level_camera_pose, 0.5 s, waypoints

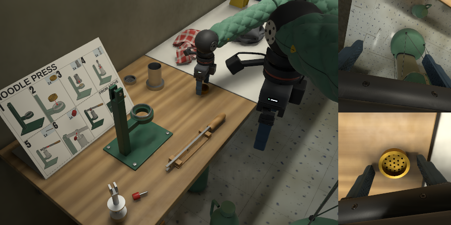R 136 798 1024, 0 100 0, 42 0 91, 78. L 196 445 447, 0 100 0, 42 0 91, 110. Base. Camera 821, 0 68 73, 100 0 0
R534700506500600500542500591078 L549611362500600500542500591110 B500500500

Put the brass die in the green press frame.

R534698506500600500542500591045
